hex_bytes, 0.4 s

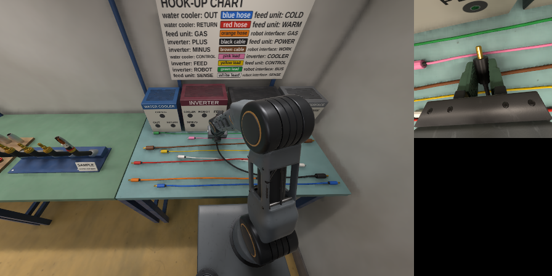R 51 580 502, -1 92 40, 100 0 2, 22. Base. Camera 628, 0 76 65, 100 0 0

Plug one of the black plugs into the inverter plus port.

8B28227E97F57E6819FEA800800800
